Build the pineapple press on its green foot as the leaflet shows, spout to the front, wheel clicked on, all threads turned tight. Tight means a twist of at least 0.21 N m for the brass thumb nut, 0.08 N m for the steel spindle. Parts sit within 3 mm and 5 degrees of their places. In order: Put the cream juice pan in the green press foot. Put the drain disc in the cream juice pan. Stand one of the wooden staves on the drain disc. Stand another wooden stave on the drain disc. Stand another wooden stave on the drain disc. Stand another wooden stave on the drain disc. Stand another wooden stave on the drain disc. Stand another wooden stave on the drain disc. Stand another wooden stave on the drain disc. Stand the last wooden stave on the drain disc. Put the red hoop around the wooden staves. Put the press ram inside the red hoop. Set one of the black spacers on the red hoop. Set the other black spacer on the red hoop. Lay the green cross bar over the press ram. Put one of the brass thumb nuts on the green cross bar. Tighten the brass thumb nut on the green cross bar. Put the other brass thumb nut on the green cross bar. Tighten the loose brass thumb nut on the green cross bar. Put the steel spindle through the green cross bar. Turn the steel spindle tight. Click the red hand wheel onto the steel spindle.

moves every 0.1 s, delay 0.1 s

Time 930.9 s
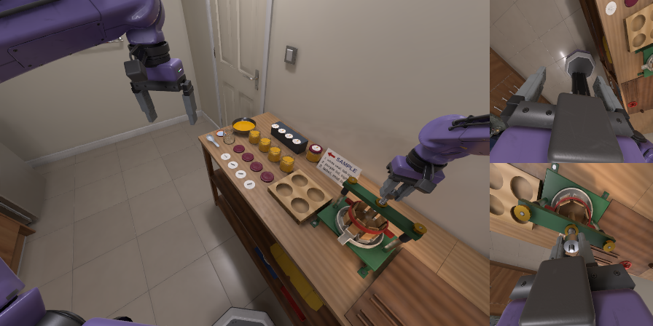C545 R608610332499600501588501452027e580511266 L455557351500600500599500489094e407520285

R500500500500574500500
R500500500499574500500
R500500500499574500500
R500500500499574500500
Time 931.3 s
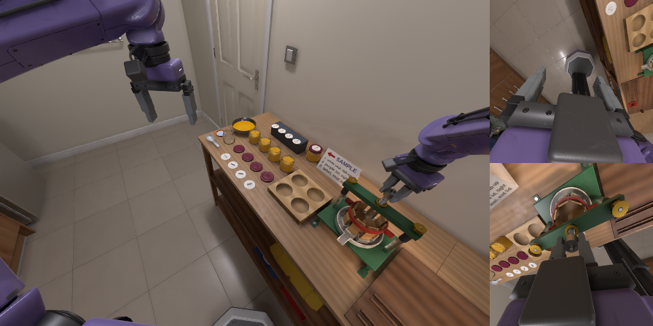C545 R608610332499600500506500400027e566513273 L455557351500600500599500489094e407520285

R500500500500574499500
R500500500500574499500
R500500500499574499500
R500500500500566500500e486508508
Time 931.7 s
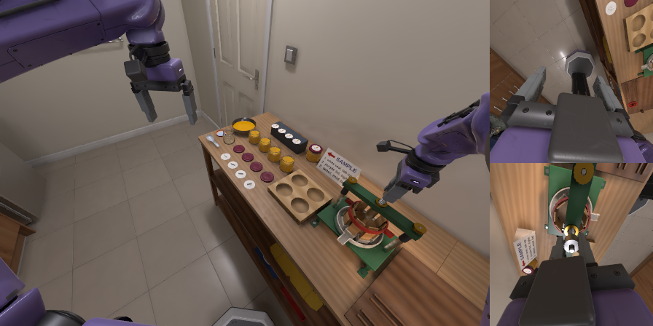C545 R608610332500600501433500425027e559515277 L455557351500600500599500489094e407520285

R500500500500525500500e502499499
R500500500500477500510
R500500500500441500509
R500500500500428500500
